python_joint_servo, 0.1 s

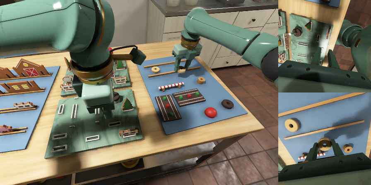R joints 93 38 -81 64 119 -111 57, 623 -318 64, 0 0 -100, 6 -100 0, 43. L joints 108 18 -80 117 142 -120 51, 370 24 180, 1 0 -100, -100 0 -1, 23. Torso joints 263. Base. Head -12 49. Camera 175 -16 454, 65 -13 -75, -20 -98 0
right.servo_j([1.628, 0.668, -1.418, 1.112, 2.072, -1.933, 0.999])
right.gripper.move(0.043)
left.servo_j([1.889, 0.313, -1.400, 2.037, 2.487, -2.103, 0.898])
left.gripper.move(0.023)
torso.move(0.263)
base.move(0.000, 0.000, 0.000)
head.move(-0.202, 0.851)

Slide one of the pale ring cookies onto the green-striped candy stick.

right.servo_j([1.694, 0.652, -1.446, 1.233, 2.154, -1.999, 1.148])
right.gripper.move(0.041)
left.servo_j([1.859, 0.487, -1.371, 2.123, 2.521, -2.155, 0.843])
head.move(-0.201, 0.851)
